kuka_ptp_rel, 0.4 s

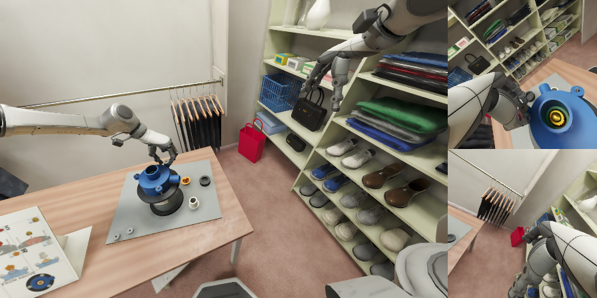R joints 64 84 -17 113 -94 100 -138, 498 -324 528, 0 0 -100, 100 0 0, 104, tips 9 -10 133, 25 112 135, 7 113 135, -11 113 131. L joints 93 63 -114 90 -31 42 104, 597 177 231, -6 5 -100, -8 100 5, 21, tips 16 -32 134, 25 -68 135, 6 -71 135, -11 -43 71. Torso joints 765. Base. Camera 137 -12 700, 73 -10 -68, -13 -99 0

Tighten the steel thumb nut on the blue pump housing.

R: PTP_REL {A1 -0.07, A2 0.14, A3 0.13, A4 0.13, A5 0.12, A6 -0.02, A7 0.06}
L: PTP_REL {A1 -2.91, A2 -12.33, A3 4.82, A4 -19.77, A5 -1.73, A6 35.01, A7 -36.32}
L: GRIP(5.2)
L: SET_thumb({thumb_x 0.7, thumb_y -15.8, thumb_z -5.2})
L: SET_index({index_x -0.8, index_y 6.8, index_z -1.9})
L: SET_middle({middle_x -0.5, middle_y 6.3, middle_z -3.6})
L: SET_ring({ring_x 0.0, ring_y -1.0, ring_z -1.3})
